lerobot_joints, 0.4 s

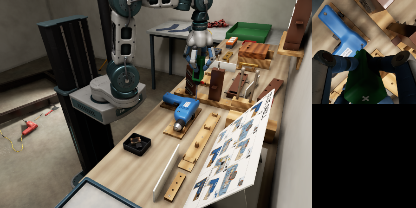R joints 9 -69 1 101 8 76 45, 409 252 245, 5 1 -100, 99 11 5, 34, tips 0 -25 155, 26 0 156, 0 28 156, -28 0 156. Torso joints 576. Base. Camera 803 -538 624, -53 65 -55, 79 61 -3
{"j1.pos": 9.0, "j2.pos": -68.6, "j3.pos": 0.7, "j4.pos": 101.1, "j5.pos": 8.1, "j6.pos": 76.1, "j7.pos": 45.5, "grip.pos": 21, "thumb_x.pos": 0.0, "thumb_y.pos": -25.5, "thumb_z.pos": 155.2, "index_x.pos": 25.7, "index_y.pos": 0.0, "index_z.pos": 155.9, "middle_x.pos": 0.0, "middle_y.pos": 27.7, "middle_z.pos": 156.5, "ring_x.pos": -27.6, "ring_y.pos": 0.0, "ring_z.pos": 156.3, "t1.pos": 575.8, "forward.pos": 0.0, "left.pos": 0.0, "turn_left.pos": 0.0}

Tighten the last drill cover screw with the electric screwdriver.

{"j1.pos": 9.3, "j2.pos": -68.7, "j3.pos": 1.1, "j4.pos": 102.2, "j5.pos": 7.5, "j6.pos": 74.9, "j7.pos": 45.9, "grip.pos": 12, "thumb_x.pos": 0.0, "thumb_y.pos": 11.2, "thumb_z.pos": 130.3, "index_x.pos": -25.3, "index_y.pos": 0.0, "index_z.pos": 110.7, "middle_x.pos": 0.0, "middle_y.pos": -25.5, "middle_z.pos": 110.8, "ring_x.pos": 25.3, "ring_y.pos": 0.0, "ring_z.pos": 110.9, "t1.pos": 574.6, "forward.pos": 0.0, "left.pos": 0.0, "turn_left.pos": 0.0}
